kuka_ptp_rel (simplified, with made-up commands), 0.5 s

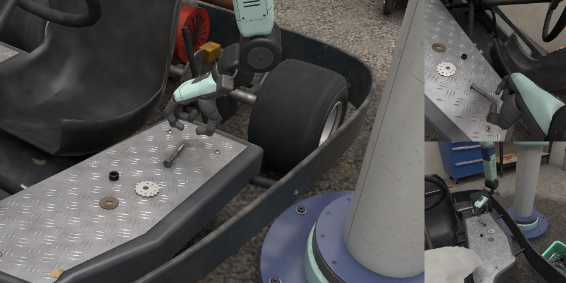R joints 43 110 -10 81 -11 -50 21, 291 -299 280, 8 6 -99, 71 -71 1, 12, tips 18 27 106, 18 66 108, 6 44 75, -10 40 66, -21 39 60. Camera 621 459 926, -35 -70 -63, -91 42 3

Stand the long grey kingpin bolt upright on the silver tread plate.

PTP_REL {A1 0.95, A2 4.94, A3 -0.14, A4 -10.15, A5 -0.84, A6 5.77, A7 1.02}
GRIP(12.3)
